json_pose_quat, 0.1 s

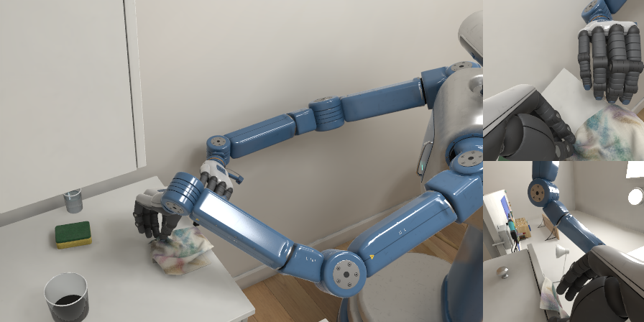R 800 391 9, 24 84 -49, -54 53 65, 40, tips 22 35 177, 30 97 178, 6 97 178, -18 98 172, -39 101 155. L 880 506 48, 12 9 -99, -61 79 0, 0, tips 20 -59 176, 31 -73 179, 5 -72 177, -18 -70 173, -39 -73 155. Camera 465 1552 1206, 15 -77 -62, -97 -23 5
{"right": {"position": [0.800, 0.391, 0.009], "rotation": [0.243, -0.196, 0.841, 0.441], "gripper": 0.040, "thumb": [0.022, 0.035, 0.177], "index": [0.030, 0.097, 0.178], "middle": [0.006, 0.097, 0.178], "ring": [-0.018, 0.098, 0.172], "little": [-0.039, 0.101, 0.155]}, "left": {"position": [0.880, 0.506, 0.048], "rotation": [0.074, -0.323, 0.943, 0.023], "gripper": 0.000, "thumb": [0.020, -0.059, 0.176], "index": [0.031, -0.073, 0.179], "middle": [0.005, -0.072, 0.177], "ring": [-0.018, -0.070, 0.173], "little": [-0.039, -0.073, 0.155]}}

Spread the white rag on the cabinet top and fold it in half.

{"right": {"rotation": [0.243, -0.196, 0.842, 0.440], "gripper": 0.041, "little": [-0.039, 0.100, 0.155]}, "left": {"position": [0.881, 0.504, 0.049], "rotation": [0.074, -0.319, 0.945, 0.023], "thumb": [0.025, -0.089, 0.163], "index": [0.028, -0.053, 0.171], "middle": [0.007, -0.064, 0.173], "ring": [-0.018, -0.071, 0.173]}}
